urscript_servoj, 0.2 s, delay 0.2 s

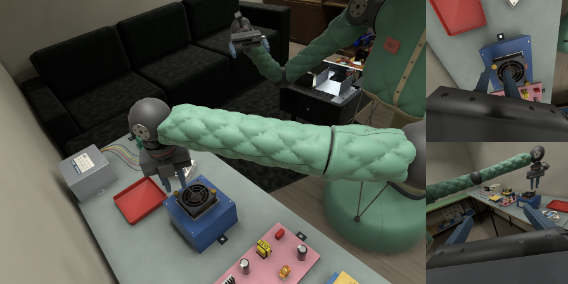R joints 20 38 6 131 -73 67 -28, 601 -232 271, 26 96 -7, 97 -26 2, 110. L joints 92 24 -83 62 -93 97 -61, 1004 149 162, 0 0 -100, -99 16 0, 28. Torso joints 545. Camera 991 620 670, -16 -74 -65, -93 34 -15
servoj([0.3498, 0.6571, 0.1132, 2.2811, -1.2682, 1.1630, -0.4899]) # right
rq_move(0) # right
servoj([1.6025, 0.4111, -1.4485, 1.0738, -1.6146, 1.6994, -1.0674]) # left
rq_move(190) # left
set_torso([0.545])

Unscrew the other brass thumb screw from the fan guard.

servoj([1.5876, 0.4005, -1.4615, 1.0533, -1.6196, 1.6729, -1.7230]) # left
rq_move(201) # left
